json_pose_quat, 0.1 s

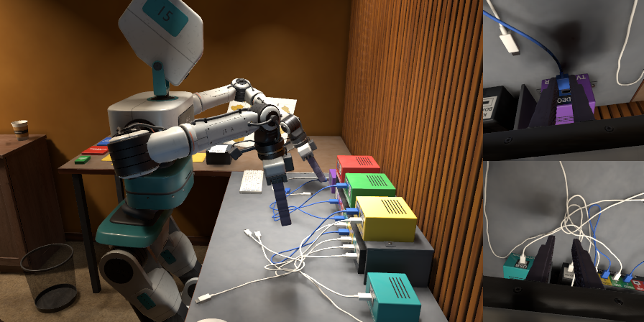R 467 -339 188, 21 2 -98, -8 100 0, 30. L 621 272 51, 51 0 -86, -1 100 0, 20. Base. Camera 453 -1187 634, -10 94 -33, 99 10 -2
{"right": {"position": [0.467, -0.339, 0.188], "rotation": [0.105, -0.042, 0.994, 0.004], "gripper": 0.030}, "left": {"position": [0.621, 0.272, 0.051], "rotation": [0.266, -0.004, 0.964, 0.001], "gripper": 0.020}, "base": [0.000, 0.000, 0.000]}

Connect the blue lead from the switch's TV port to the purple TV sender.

{"left": {"position": [0.629, 0.273, 0.051], "gripper": 0.000}}
